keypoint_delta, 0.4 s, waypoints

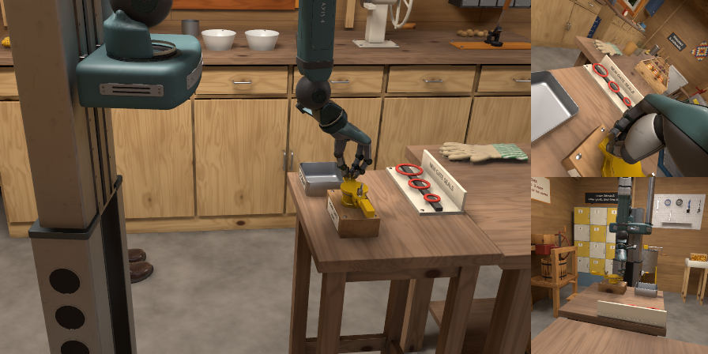R 215 556 1231, 0 100 0, 95 0 30, 6, tips 15 35 124, 21 55 125, 4 56 125. Base. Camera 667, 1 42 91, 100 -3 0

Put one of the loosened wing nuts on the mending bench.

R499480500509500503498499500t501510497i499494498m500497499 B501500500
